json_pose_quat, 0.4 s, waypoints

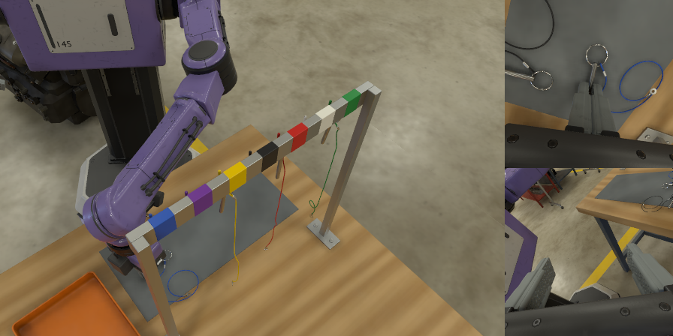R 360 -155 176, -4 92 -39, 95 -9 -29, 94. L 659 128 14, 4 10 -99, 65 76 10, 4. Camera 1018 254 817, -59 10 -80, 11 99 4
{"right": {"position": [0.360, -0.155, 0.176], "rotation": [0.454, -0.666, -0.501, -0.315], "gripper": 0.094}, "left": {"position": [0.659, 0.128, 0.014], "rotation": [0.004, 0.345, 0.937, 0.054], "gripper": 0.004}}

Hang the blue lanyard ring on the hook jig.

{"right": {"position": [0.361, -0.155, 0.176]}, "left": {"position": [0.651, 0.119, 0.120], "rotation": [-0.058, 0.535, 0.838, 0.088], "gripper": 0.000}}
